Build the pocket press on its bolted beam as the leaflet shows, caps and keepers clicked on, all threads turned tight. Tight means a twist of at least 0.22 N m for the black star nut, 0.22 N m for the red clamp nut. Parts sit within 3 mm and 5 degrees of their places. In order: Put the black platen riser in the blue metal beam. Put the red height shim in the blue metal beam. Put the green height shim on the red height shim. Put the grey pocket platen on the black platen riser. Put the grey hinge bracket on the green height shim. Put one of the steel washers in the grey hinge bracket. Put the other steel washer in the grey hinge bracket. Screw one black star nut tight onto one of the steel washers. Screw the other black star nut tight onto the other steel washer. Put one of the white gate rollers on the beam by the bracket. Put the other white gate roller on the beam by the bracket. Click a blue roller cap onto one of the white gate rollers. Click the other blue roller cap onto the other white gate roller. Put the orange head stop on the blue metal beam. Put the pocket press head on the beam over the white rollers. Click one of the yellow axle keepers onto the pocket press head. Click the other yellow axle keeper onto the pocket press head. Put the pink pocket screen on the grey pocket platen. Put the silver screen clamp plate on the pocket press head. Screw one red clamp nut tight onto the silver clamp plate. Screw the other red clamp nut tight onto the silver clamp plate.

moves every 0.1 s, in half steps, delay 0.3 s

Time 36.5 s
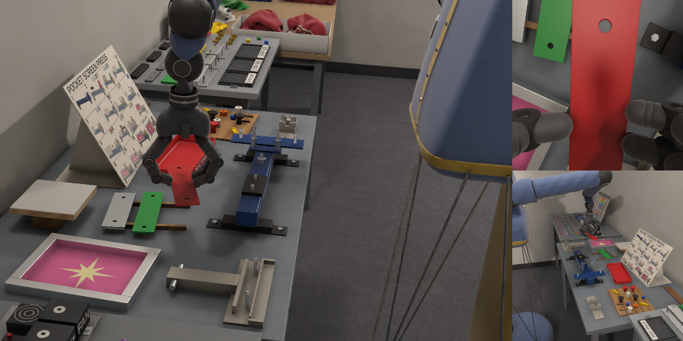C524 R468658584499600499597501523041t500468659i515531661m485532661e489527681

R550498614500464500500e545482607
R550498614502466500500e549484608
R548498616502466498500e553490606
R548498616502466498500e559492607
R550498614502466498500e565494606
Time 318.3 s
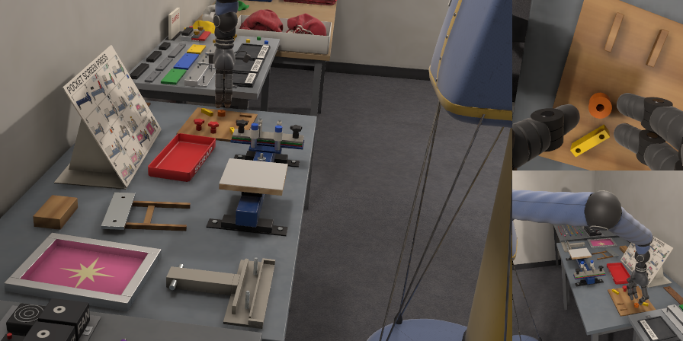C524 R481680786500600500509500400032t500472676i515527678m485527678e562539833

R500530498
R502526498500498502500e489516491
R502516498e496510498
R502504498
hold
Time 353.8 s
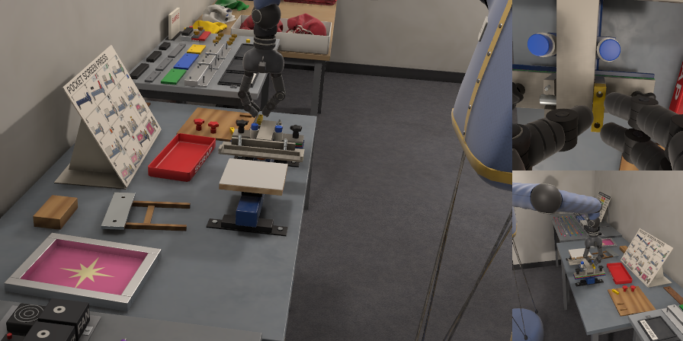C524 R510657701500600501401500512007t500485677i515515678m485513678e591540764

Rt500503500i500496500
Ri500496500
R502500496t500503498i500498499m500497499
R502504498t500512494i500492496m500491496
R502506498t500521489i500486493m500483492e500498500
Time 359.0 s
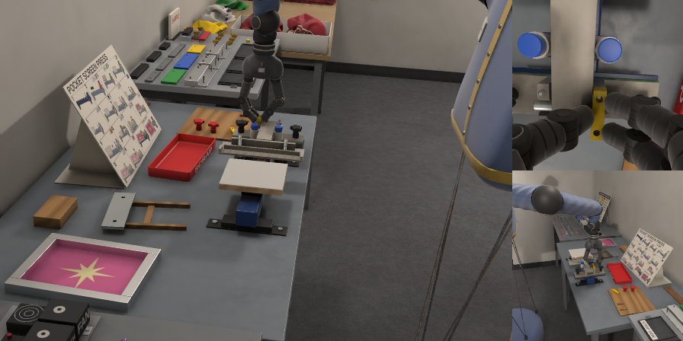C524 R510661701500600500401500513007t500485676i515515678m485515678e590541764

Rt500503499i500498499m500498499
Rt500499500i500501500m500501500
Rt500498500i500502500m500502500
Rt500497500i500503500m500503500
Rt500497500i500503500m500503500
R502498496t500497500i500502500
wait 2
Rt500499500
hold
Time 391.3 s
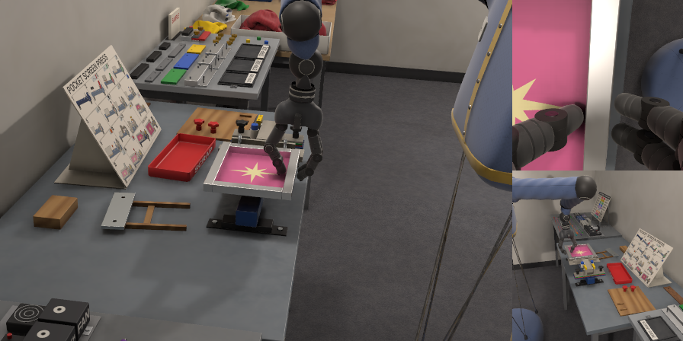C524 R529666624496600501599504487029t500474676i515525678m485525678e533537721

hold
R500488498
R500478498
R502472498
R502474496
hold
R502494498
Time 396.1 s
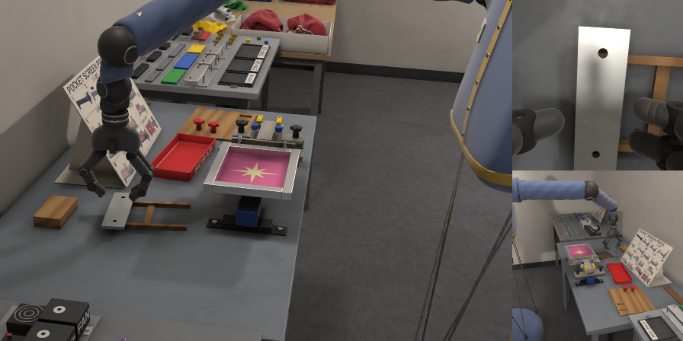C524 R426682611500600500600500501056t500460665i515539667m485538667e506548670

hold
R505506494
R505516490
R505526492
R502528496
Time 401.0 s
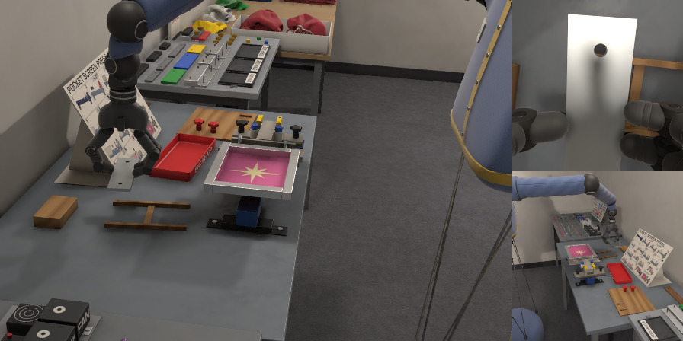C524 R432667613499600500600501508043t500465660i515530660m485530661e510537679

R606480564500450498500e551462584
R608482564500450498500
R608482564500448498500
R606482564502448498500
R606484564502450498500e564474575
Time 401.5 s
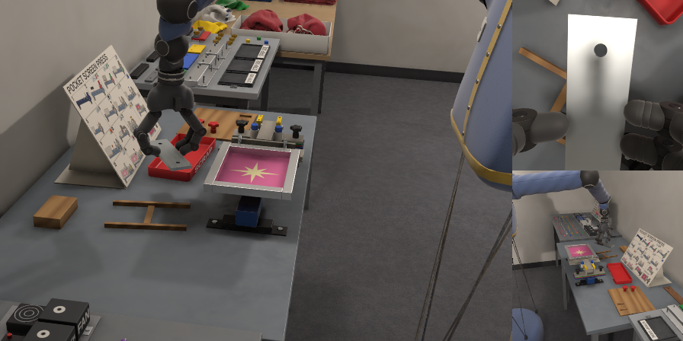C524 R457661629499600499587502550043t500465660i515530660m485530661e522525703

R606482564500450498500e570476576
R606482564500450498500e576488581
R606482562502452498500e583518591
R600484559502454498500
R587488552502458498500e575520570
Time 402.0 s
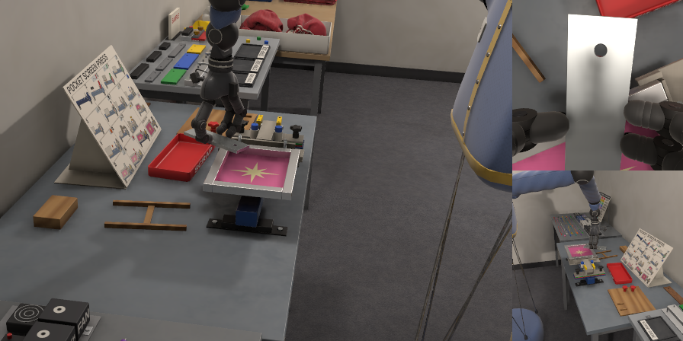C524 R485657646499600499555501583043t500465660i515530660m485530661e540517725

R566490539500466500500e568534562
R542502523500480498500e542540541
R521514512502492498500
R506510501
R504502498
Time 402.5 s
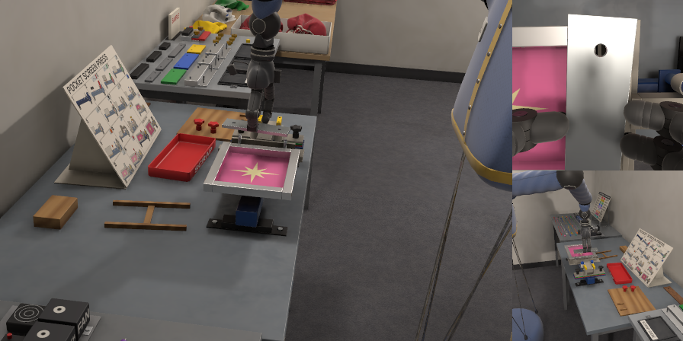C524 R509653661498600499519501598043t500465660i515530660m485530661e560521745

hold
hold
hold
hold
R502506498500498500500
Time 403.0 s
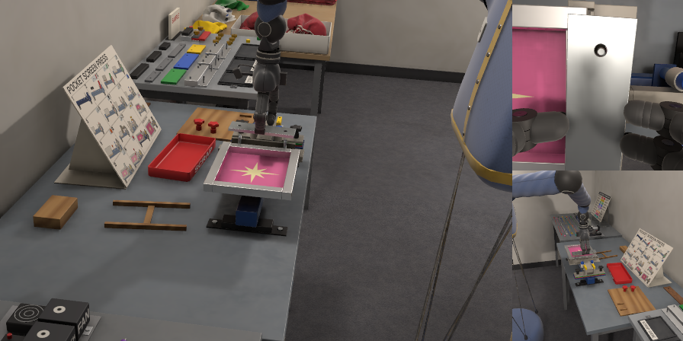C524 R511656662499600500515500599043t500465660i515530660m485530661e562525747

R504516500500496498500
R504518500
R502514498
R502512498
R502514496
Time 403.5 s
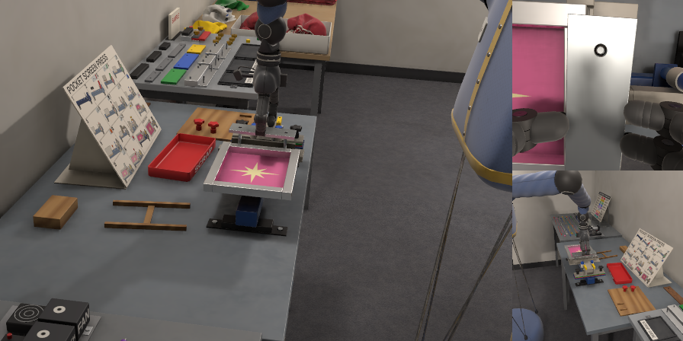C524 R512658663500600500514500599043t500465660i515530660m485530661e562526747

R500516496
R500518496
R502510498
hold
R502496498
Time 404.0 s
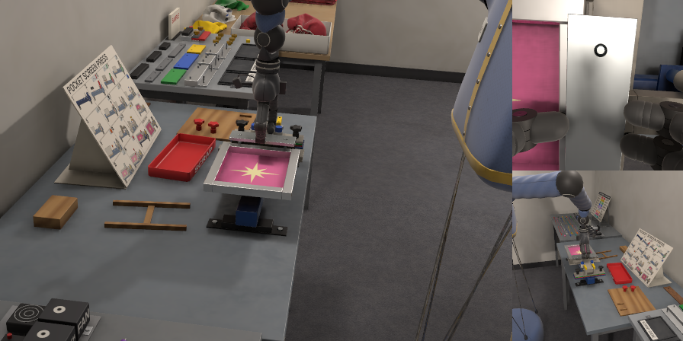C524 R512663663500600500514500599043t500465660i515530660m485530661e560529746

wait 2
Rt500512494i500491497m500491497
Rt500499500i500499500m500499500
Rt500498503i500501500m500502500
Rt500497505i500503500m500503500
Rt500499503i500504500m500504500
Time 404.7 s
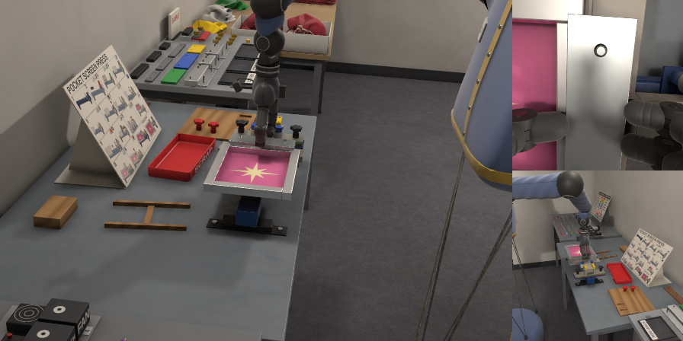C524 R512664663500600500514500599043t500465660i515530660m485530661e560530746

Rt500500499i500506503m500506503
Rt500500498m500504502
hold
hold
hold
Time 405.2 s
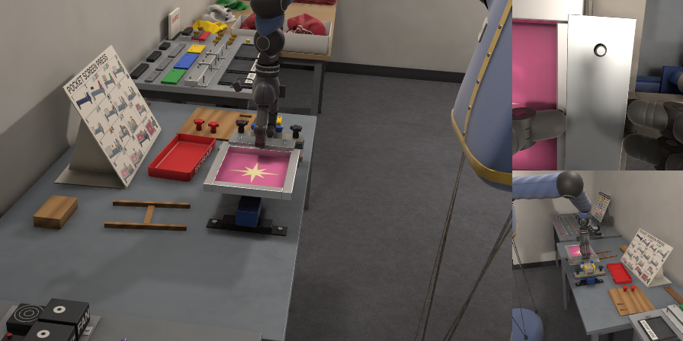C524 R512664663500600500514500599049t500463663i515534661m485534661e560530746

R502488496
R502476496
R502462498e510480503
R502456498e512474503
R502460496
R502470496
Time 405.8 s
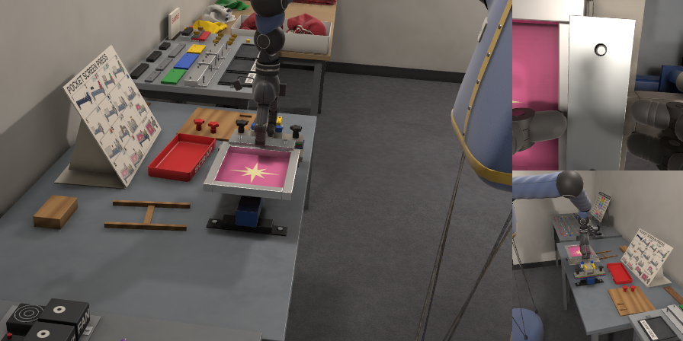C524 R512662663500600500514500599052t500463662i515537663m485536663e560529746

R500482498
hold
hold
hold
Rt500499500
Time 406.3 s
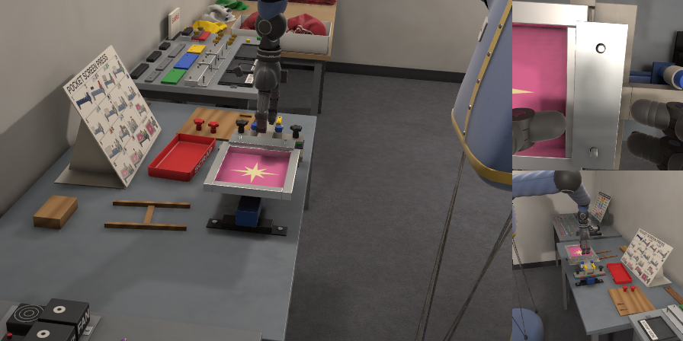C524 R512654663500600500514501599052t500463662i515537663m485536663e562524747

Rt500493506i500507506m500507506
Rt500477514i500523514m500524514
Rt500460516i500536515m500536516
Rt500457509i500540509m500540509
Rt500470502m500526503
Rt500484498i500515499m500515499
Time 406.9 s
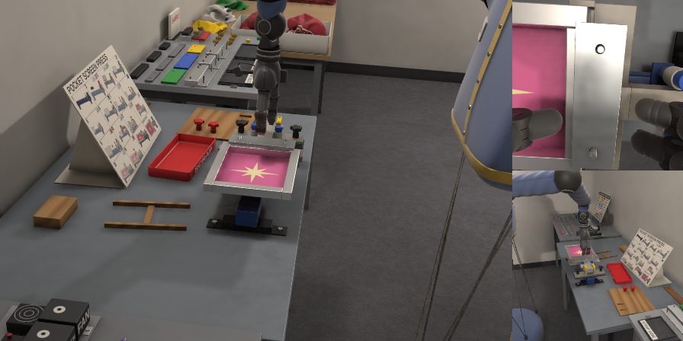C524 R512654663500600500514500599069t500454668i515546670m485545670e562524747

Ri500508499m500508499
Ri500505499m500505499
R502498500t500504499i500497499m500497499
R497496510t500512500i500488500m500489500
R489494525500504500500m500489500
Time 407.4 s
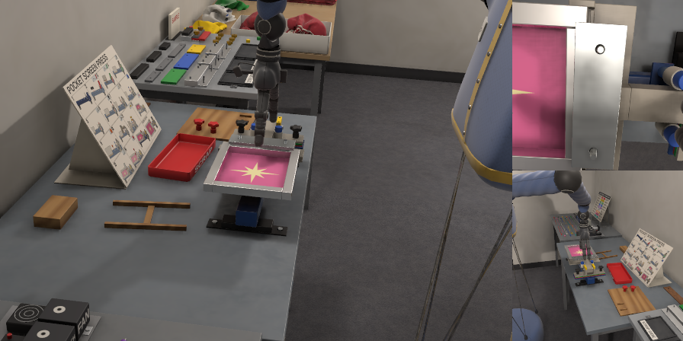C524 R512654663500600500514500599152t500409677i515588679m485588679e562524747

R479494548500510500500t500511500i500489500m500489500
R470496571500514500500t500508500i500489500m500489500
R460498592500516502500t500506500i500489500m500489500e549506531
R454498606502518502500t500505499i500489499m500489499
R450496613502520500500t500506499i500489499m500489499
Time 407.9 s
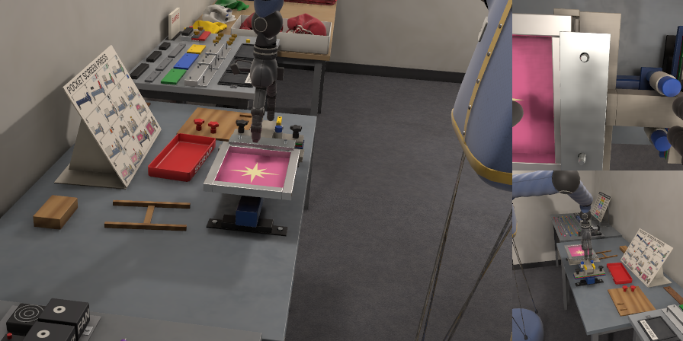C524 R509654669500600500517500599134t500421677i515577679m485577679e566524749

R450496613500520500500t500507500i500489500m500489500
R449496615500520500500t500508500i500487500m500487500e528510517
R451496615502520500500t500509500i500487500m500487500e517504510
R449496615504520502500t500509500i500488500m500488500
R450498613502520502500t500509500i500488500m500488500
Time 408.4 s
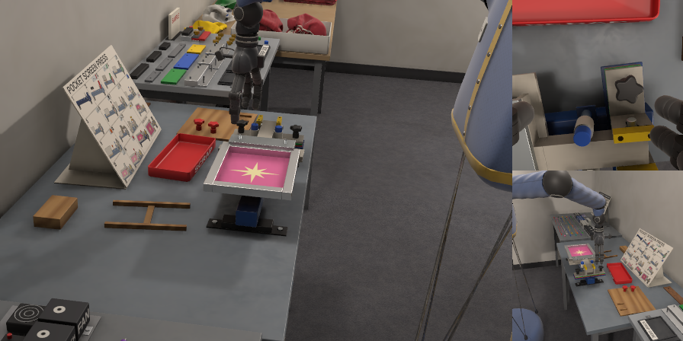C524 R497654696500600499533501594106t500431677i515560678m485560678e577527756

R450502613502520500500t500509500i500488500m500488500
R454508610502520500500t500509500i500488500m500488500e481510492
R462522590502518500500t500511500i500488500m500488500
R469534567504516502500t500512500i500495500m500490500
R479548542t500512500i500495500m500495500e480546496
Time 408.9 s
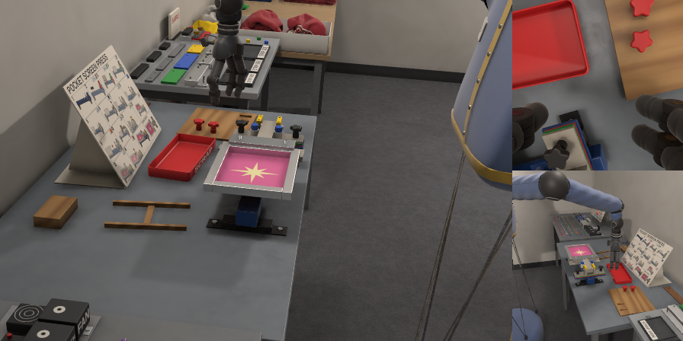C524 R483655727500600498550501587075t500444677i515541678m485541678e580529758

R489556527t500512500i500496500m500497500e484554498
R496562516t500512500
R497562506t500504499i500497499m500496499
R500552498t500513496i500488497m500488497
R502536496t500504499i500498500m500498500
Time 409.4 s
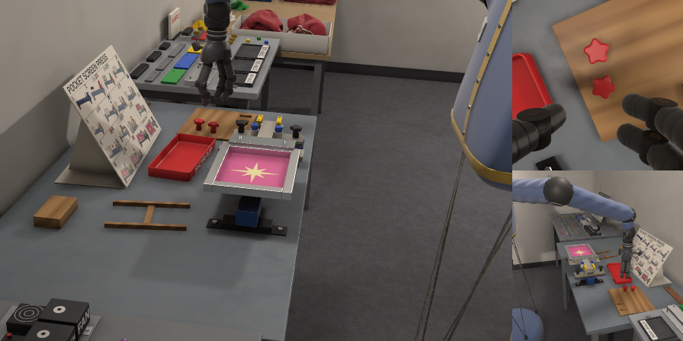C524 R476665744500600499559501581046t500461677i515530678m485529678e576536757

R500516496t500513497i500492498m500493498
Rt500497502i500506502m500506502
R502496498
R502496498
hold
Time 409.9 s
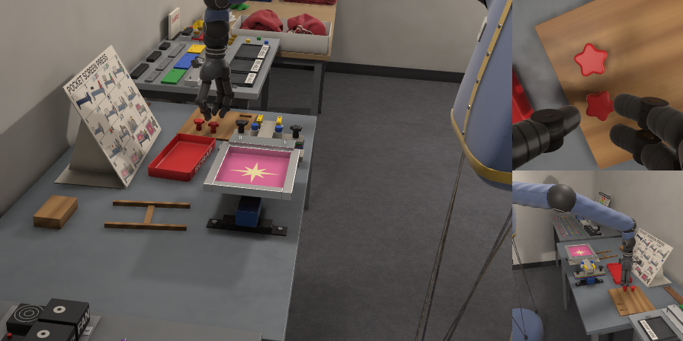C524 R475678746500600500558500581026t500474675i515523677m485523677e573542756

hold
R502506498m500501500
R502516498
R502524498
R500524496
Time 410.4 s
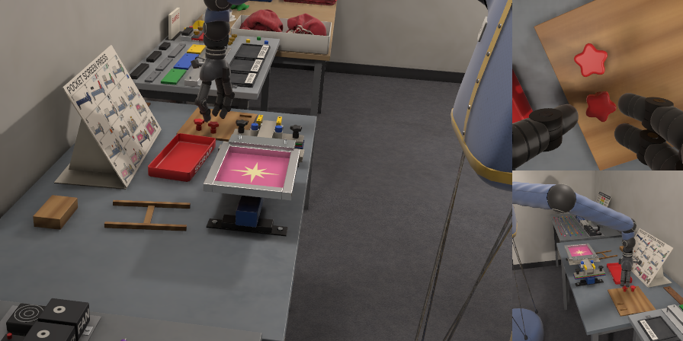C524 R475678746500600500558500581035t500471676i515528678m485527678e573542756

R502522496
R502514498
hold
R502498498
Rt500504500i500496500m500496500
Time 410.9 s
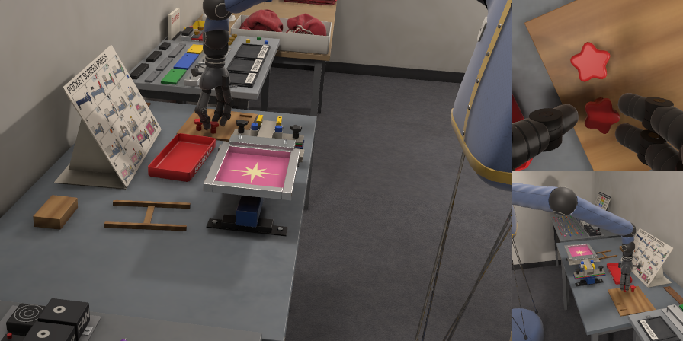C524 R475685745500600500558500581035t500471676i515528678m485528678e571545755

Ri500495500m500495500
R500496498t500504500i500495500m500495500
Rt500504500i500495500m500495500
Rt500504500i500495500m500495500
Rt500504500i500495500m500495500
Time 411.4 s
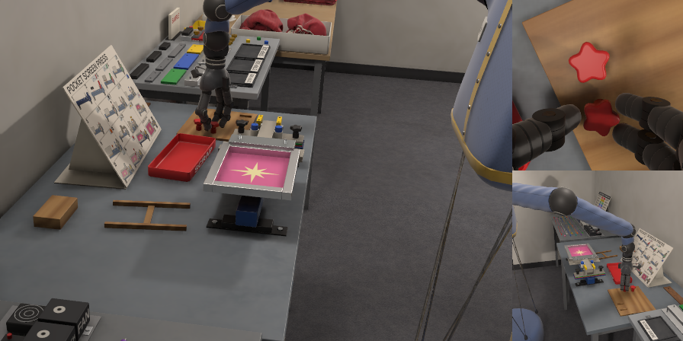C524 R475685745500600500558500581028t500474676i515524678m485524678e571546755

Rt500503499i500497499m500497499
Rt500510496i500492497m500493497
Rt500517493i500487495m500487495
Rt500519492i500486494m500486494
Rt500519493i500485495m500485495
hold
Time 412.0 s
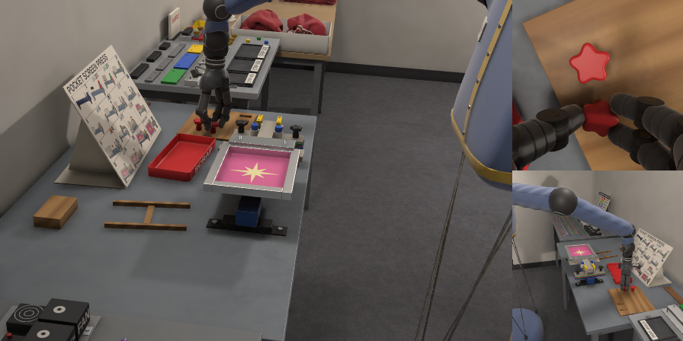C524 R475685745500600500558500581021t500477676i515520678m485520678e571546755

hold
R502482498i500485494
R502464496
R505438490
R509420477500498500500e510464503
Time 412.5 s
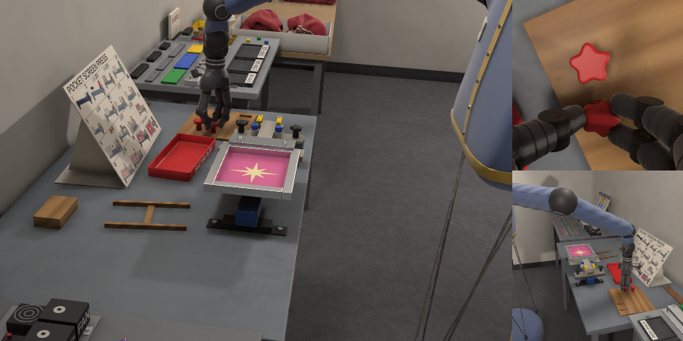C524 R475685745500600500558500581020t500478676i515520678m485520678e571546755

R514412449500484500500e512456503
R522414422500468498500
R529430401500458498500
R532448387500454498500
R533460381500452498500
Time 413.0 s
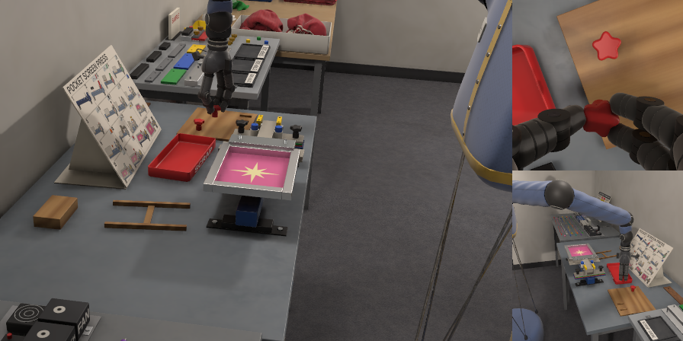C524 R477668739499600500552501585020t500478676i515520678m485520678e576538757

R531460377498452498500e479478486
R533462377498454498500e474474481
R535460377498454498500e474476481
R535460377498452498500e468476476
R533460379498452498500e465476474
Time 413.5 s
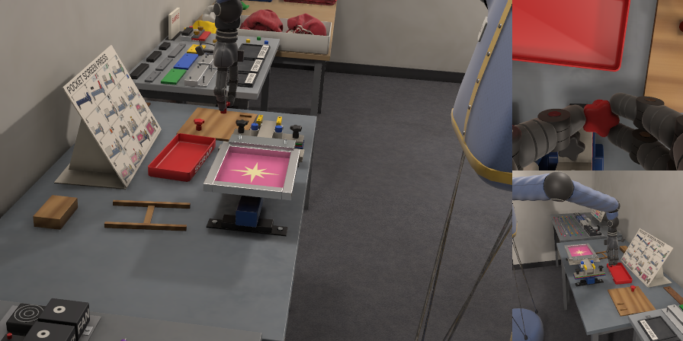C524 R485655710499600500513500599019t500478676i515520678m485520678e575530756

R533462381500454500500e461474470
R533464385500456500500e459476467
R527468402498462498500e463480470
R520476422498470498500e470488477
R515496451498482498500e480496484
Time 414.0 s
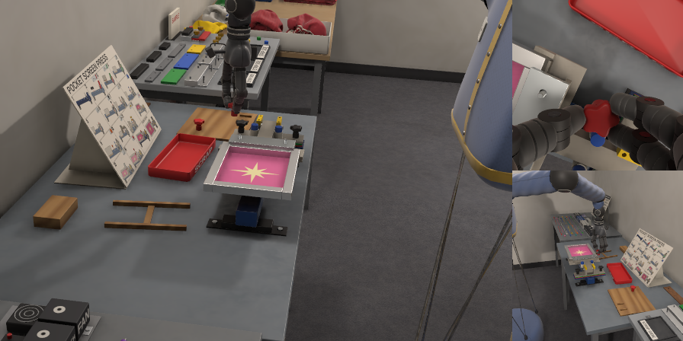C524 R493646679499600500472499596019t500478676i515520678m485520678e567522750

R511512473498492500500e487506491
R505510488498498500500e496512500
hold
R500496498
hold
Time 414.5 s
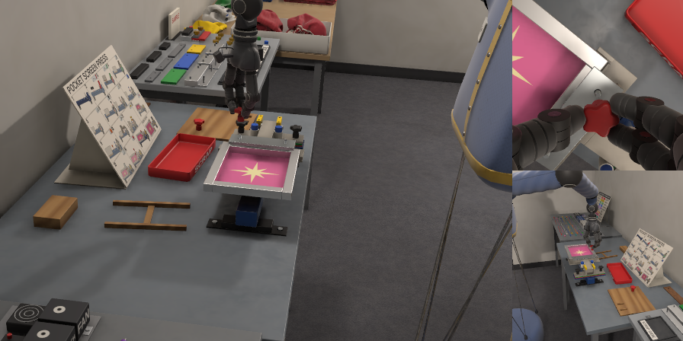C524 R497644665500600500454500589019t500478676i515520678m485520678e560518743

hold
hold
R502512496
R502526496502500500500
R502532496504500502500
R502530496
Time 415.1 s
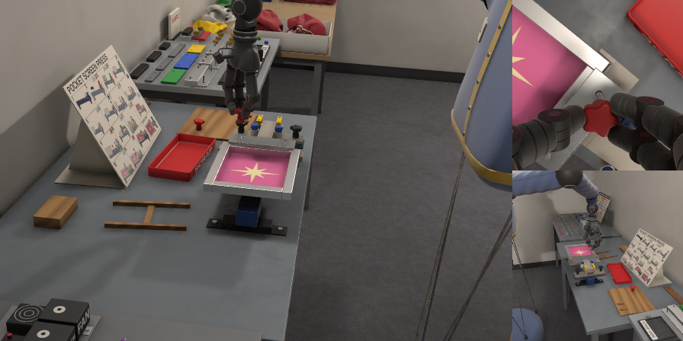C524 R497644664500600499454501589019t500478676i515520678m485520678e560519743

R502522496
R502514498
R502512498
R502512496
R502506496
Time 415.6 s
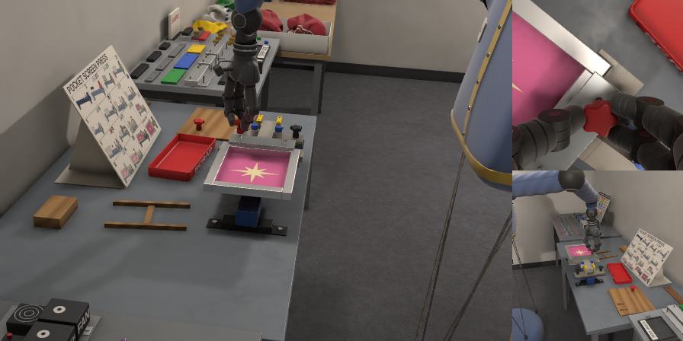C524 R497652664499600501454499589019t500478676i515520678m485520678e557523742

hold
hold
R502496496500540498500t500521491i500483493m500482493e498502500
R502494496498582496500t500526488i500478491m500478491
R500496496498600498500
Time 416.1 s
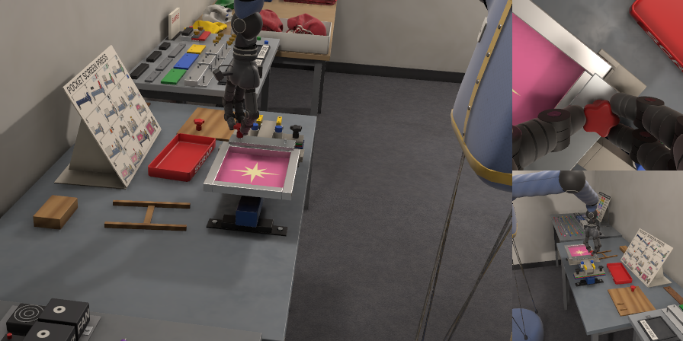C524 R497655664499600501454499589019t500478676i515520678m485520678e557525742

R500496498498600500500t500527488e507518509
R502494498500600500500m500478491
R502494498500600500500
R502496498500598500500e505516507
R502496498500598500500
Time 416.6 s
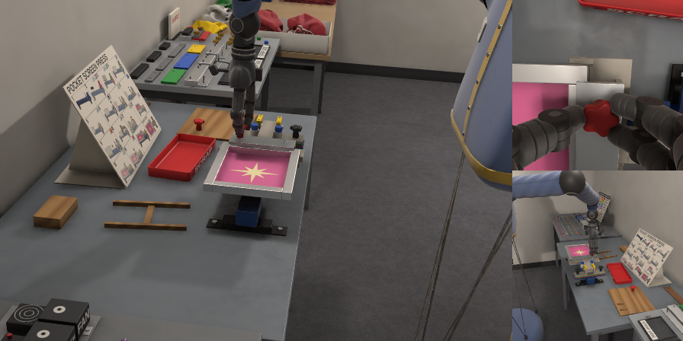C524 R497655664501600500525500597019t500478676i515520678m485520678e557527743

R502496498500598500500
R502496500500600500500e504516504
R502496500500600500500
R502496498500598500500
R504496498500598500500e504516504
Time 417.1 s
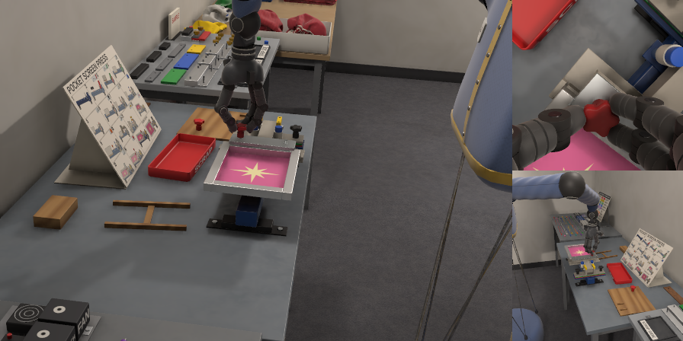C524 R496654664500600500591500541019t500478676i515520678m485520678e557531744

R504496498500600500500
R504496498500598500500
R504496498500598498500e502510502
R504496498500598498500
R504496496500598500500
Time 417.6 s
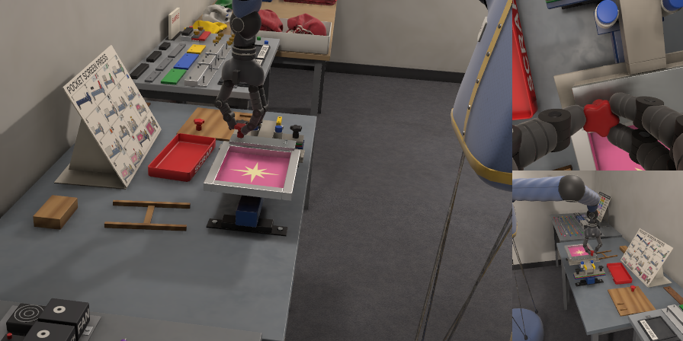C524 R496655665500600500589500454019t500478676i515520678m485520678e558534745

R504496496500598500500
R504496496500600500500e502510502
R504496496500600500500
R504496496502598500500
R502496496500598498500e500512500
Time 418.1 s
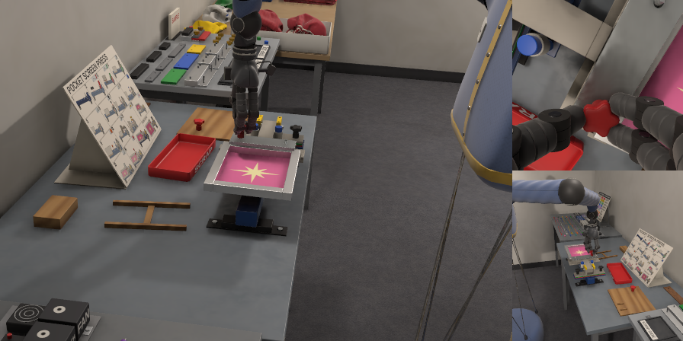C524 R497655665500600500520500402019t500478676i515520678m485520678e559537746

R502496496500598498500
R502494496500598500500
R502496496500598500500e504512504
R502496496500600500500
R502496496502600500500
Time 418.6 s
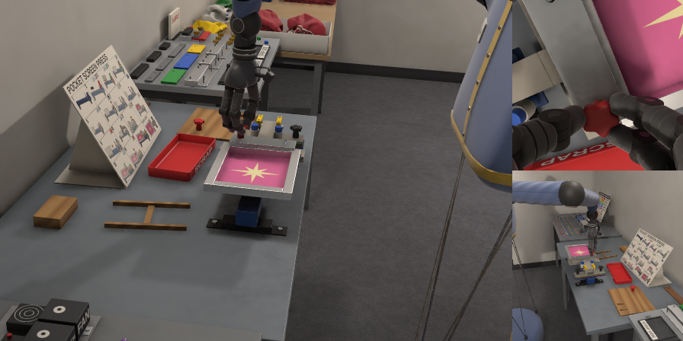C524 R497655665501600500436501423019t500478676i515520678m485520678e559540746

R502496496502598500500e502510502
R500496496500598500500
R500494496500584500500t500517493i500487495m500486495e504506504
R502496498500548500500t500503499i500498499m500498499e500498498
R502496498500516500500t500499500i500501500m500501500
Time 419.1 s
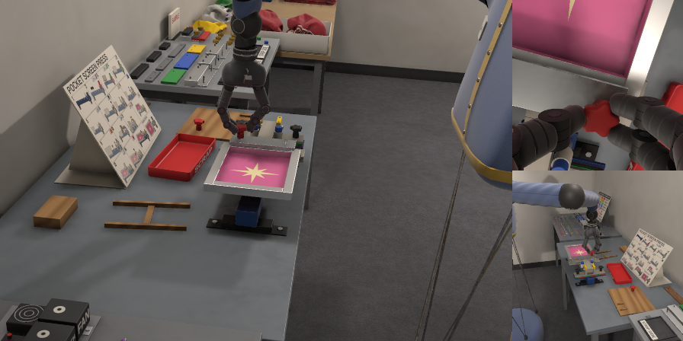C524 R497655664500600501400500502019t500478676i515520678m485520678e559542747

Rt500498500i500503500m500503500e504492502
Rt500497500i500503500m500503500
Rt500494500i500507500m500507500
Rt500493500i500507500
Rt500496500i500505500
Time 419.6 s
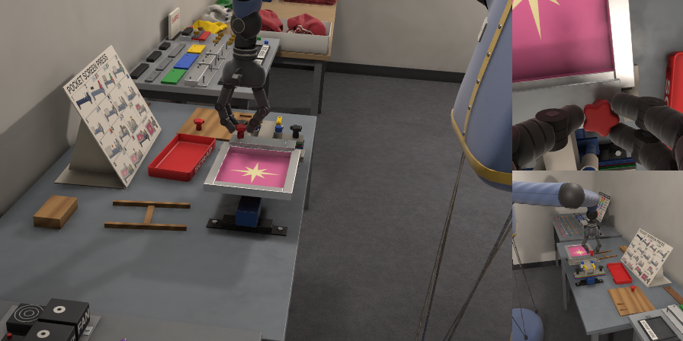C524 R497655664501600500405501532024t500476676i515522678m485522678e559541747

hold
hold
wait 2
R502492498500460500500
R502488498500418500500
R502490498500400500500e500488498
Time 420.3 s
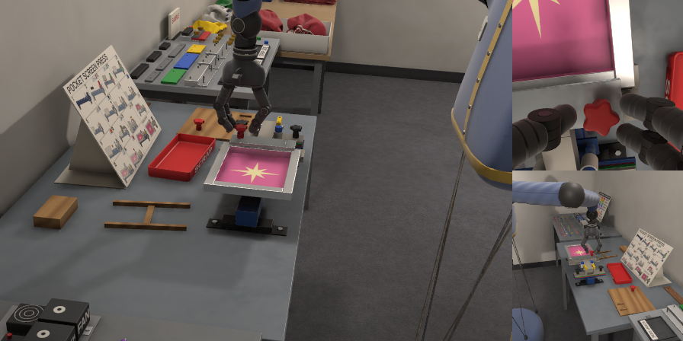C524 R497655664501600500405501531037t500469676i515529678m485529678e559541747

R502494500500400500500e502486500
R500496500500400500500
R500496498500400500500
R500498498500398500500e500492500
R500496498500398500500
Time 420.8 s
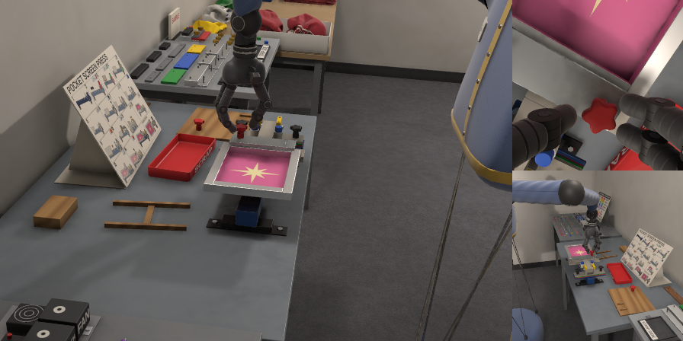C524 R497653665501600500409501459037t500469676i515529678m485529678e559538746

R500496498500400500500e500490500
R502498498500400500500
R500498498500400502500e502492500
R500498498500400502500
R500496498500400500500e500488498
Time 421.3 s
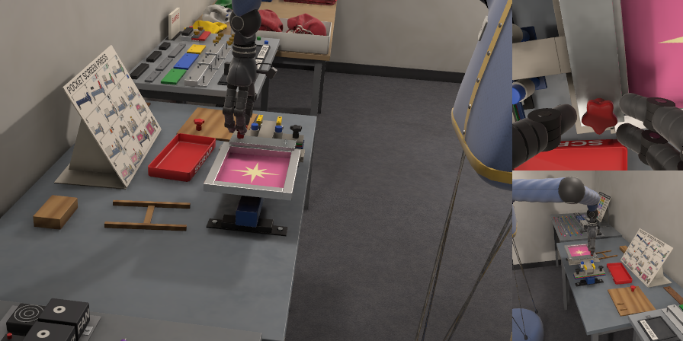C524 R497653665501600500476500403037t500469676i515529678m485529678e558536746

R500496496500398500500
R498496496500398500500
R500496496500400502500e500488498
R502498496500400502500
R502496496500400500500
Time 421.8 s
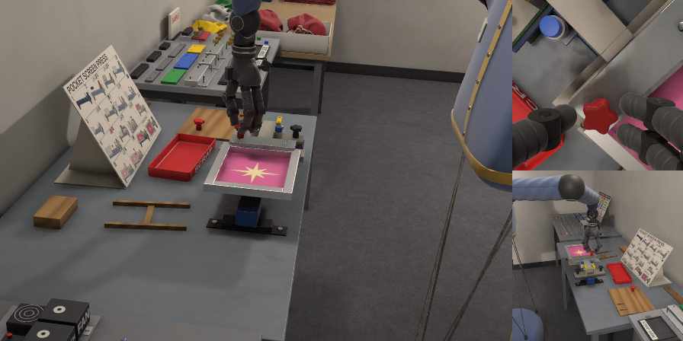C524 R497653665501600500563500422037t500469676i515529678m485529678e558533745

R502498496500400500500e498488496
R500496496500400500500
R500496496500400502500
R502496496500400500500
R504496496500398500500e498490498
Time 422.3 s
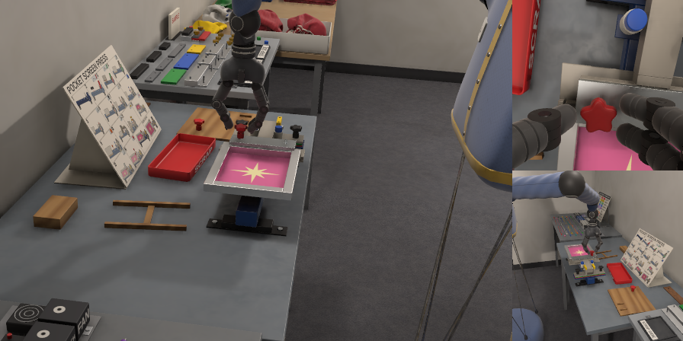C524 R496654664500600500600500502037t500469676i515529678m485529678e557529744

R502496496500398500500
R502498496500400502500e498488496
R504500496500400500500
R504496496500400500500e500488498
R504498498500418500500
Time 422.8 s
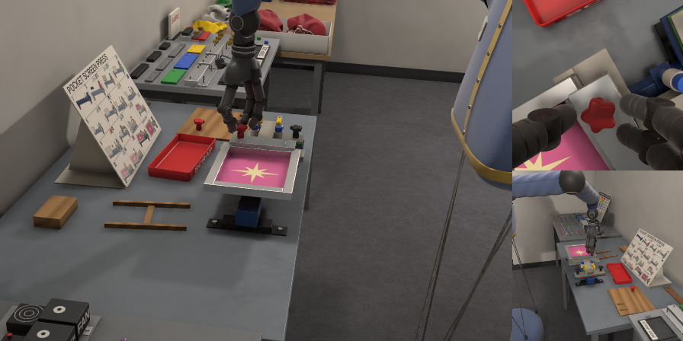C524 R497653664501600500559500581037t500469676i515529678m485529678e557526743

R502502498500456500500
R502506498t500505500i500495500m500494500
hold
Ri500495500
Rt500504500i500495500m500494500
